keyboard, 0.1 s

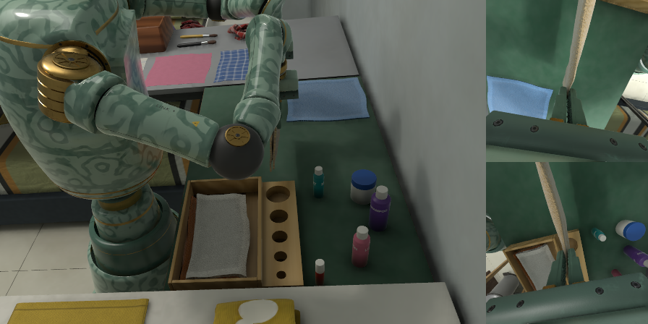R 14 569 837, 0 100 0, 100 0 -4, 6. L 20 573 1035, -1 100 1, -100 -1 5, 4. Base. Camera 1537, -7 63 78, 99 10 0

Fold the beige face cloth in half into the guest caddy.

R> a1 s14 L> a1 s14 x3
